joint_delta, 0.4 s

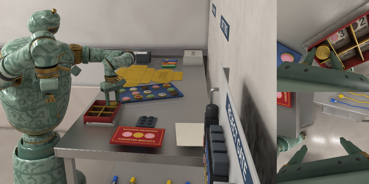R joints 129 31 -87 25 147 -150 10, 641 -437 268, 0 1 -100, 71 -70 -1, 110. L joints 96 42 -79 124 -136 121 15, 442 150 44, 0 0 -100, -42 -91 0, 46. Torso joints 180. Base. Camera 1315 -1041 651, -48 80 -35, 86 50 -3

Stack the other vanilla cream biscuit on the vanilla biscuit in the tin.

L488500494500490489505498 B500500500
